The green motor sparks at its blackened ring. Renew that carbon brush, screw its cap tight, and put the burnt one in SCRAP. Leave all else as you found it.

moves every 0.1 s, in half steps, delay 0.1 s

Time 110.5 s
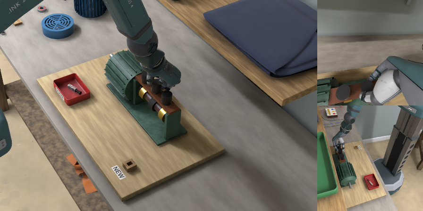C542 R506739535469585541593537493015t515525624i515566625m506545563e462608481

R499498502488478501500t500497500i501503500
R500498506479462499500i500504500
R499498513472438497500t500498500
R500498515467420494500
R497500513471412491500
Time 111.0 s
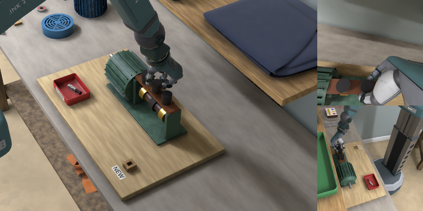C542 R506739536460591512591537521021t515522624i516571625m506545563e463611483

R495500512476408488500m500499503
R494498510479408485500i500501500m500499507
R491500506483408484500m500498507
R489500505486406479500m500500506
R489500505488412478500m500500504
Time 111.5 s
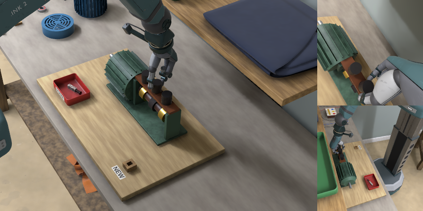C542 R505739536485593466551537578021t515521625i516572625m506543570e460614486

R490500503493428479500m500501503
R494500500496448485500
R498500499497472490500m500500502
Rm500500501
hold
